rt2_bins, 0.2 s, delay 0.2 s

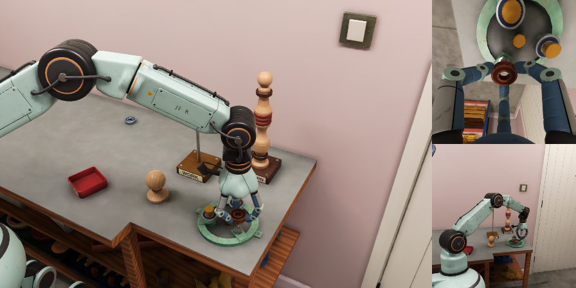R 281 -568 799, 0 -1 -100, 89 -46 1, 35, tips 0 -25 145, 22 13 146, -22 13 146. Base. Camera -357 -837 1496, 73 37 -57, 44 -90 -2

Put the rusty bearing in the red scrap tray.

0 127 159 144 107 117 137 220 128 130 126 126 126 125 131 126 125 128 128 128
